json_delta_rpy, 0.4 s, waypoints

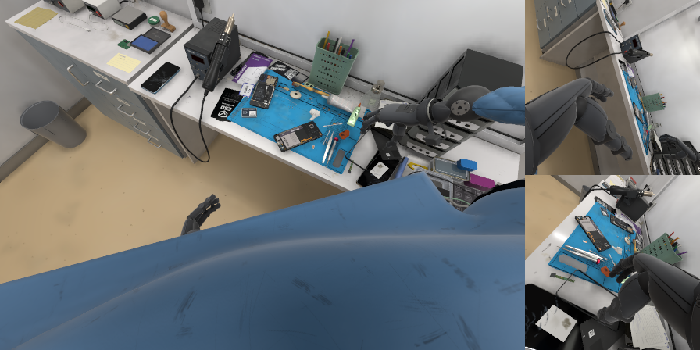R 369 -456 830, -3 -4 -100, 85 52 -5, 66, tips 17 6 124, 27 88 125, 6 88 125, -13 40 66. L 266 68 787, 24 -97 8, -91 -19 37, 96, tips 17 13 122, 29 -106 123, 6 -107 125, -18 -107 121. Head -15 66. Camera 103 -17 1370, 39 -10 -91, -26 -97 0

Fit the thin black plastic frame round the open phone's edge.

{"right": {"position": {"x": -1.0, "y": 1.5, "z": -50.9}, "rotation": {"roll": -0.4, "pitch": 2.2, "yaw": 0.0}, "grip": 0.68, "thumb": {"thumb_x": -0.2, "thumb_y": -0.4, "thumb_z": -0.4}, "index": {"index_x": 0.1, "index_y": -0.2, "index_z": 0.0}, "middle": {"middle_x": 0.0, "middle_y": -0.6, "middle_z": 0.0}, "ring": {"ring_x": 0.0, "ring_y": 0.0, "ring_z": 0.1}}, "left": {"rotation": {"roll": -0.1, "pitch": -0.1, "yaw": 0.0}}, "head": {"pan": -0.1, "tilt": 0.0}}
